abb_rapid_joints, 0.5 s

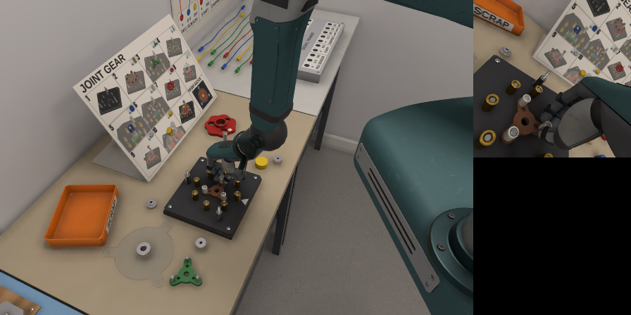R joints -43 76 103 -36 0, 413 346 53, 0 0 -100, 73 68 0, 5, tips 16 37 124, 24 58 125, 6 57 125. Torso joints 936. Base. Camera -177 401 733, 69 -11 -72, -15 -99 1
MoveAbsJ [-42.7,76.1,103.2,-36.4,0.0], vmax, fine, tool0;
g_MoveTo 5.4;
Set_thumb [15.8,37.2,124.0];
Set_index [23.5,57.7,125.1];
Set_middle [6.4,57.4,125.4];
Set_torso [936.2];
Set_base [0.0,0.0,0.0];

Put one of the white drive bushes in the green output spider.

MoveAbsJ [-46.2,69.8,109.7,-36.7,0.0], vmax, fine, tool0;
g_MoveTo 0.0;
Set_thumb [15.9,42.7,122.5];
Set_index [23.5,55.1,124.2];
Set_middle [6.3,53.5,123.7];
